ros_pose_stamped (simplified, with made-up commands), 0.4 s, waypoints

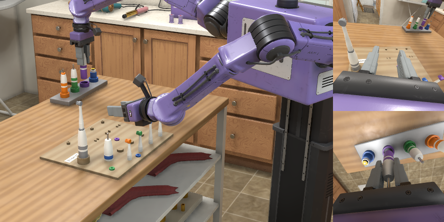R 288 -799 128, 0 0 -100, 92 40 0, 25. L 507 -215 162, 15 -96 -25, -99 -15 -1, 42. Base. Camera 1300 1019 742, -57 -73 -37, -79 62 0
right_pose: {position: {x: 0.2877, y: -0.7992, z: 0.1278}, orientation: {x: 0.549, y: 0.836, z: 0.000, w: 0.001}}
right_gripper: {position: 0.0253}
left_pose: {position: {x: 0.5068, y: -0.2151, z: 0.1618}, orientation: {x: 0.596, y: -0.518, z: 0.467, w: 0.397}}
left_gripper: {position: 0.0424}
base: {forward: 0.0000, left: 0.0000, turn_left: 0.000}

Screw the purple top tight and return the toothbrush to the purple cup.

right_pose: {position: {x: 0.2873, y: -0.7997, z: 0.1152}, orientation: {x: 0.550, y: 0.835, z: 0.000, w: 0.001}}
right_gripper: {position: 0.0164}
left_pose: {position: {x: 0.5069, y: -0.2150, z: 0.1618}, orientation: {x: 0.596, y: -0.518, z: 0.468, w: 0.397}}
